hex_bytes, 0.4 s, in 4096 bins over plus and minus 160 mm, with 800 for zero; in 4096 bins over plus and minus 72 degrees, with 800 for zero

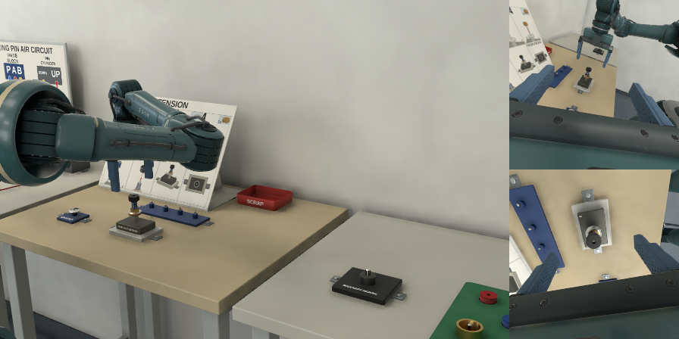R -297 436 1375, 1 100 -2, -49 -1 -87, 110. L -602 332 1508, 93 7 -37, -36 -6 -93, 110. Base. Camera 574, 0 29 96, 100 1 0

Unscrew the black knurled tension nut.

7FF80182E80080080029E800800800800800800000800800800
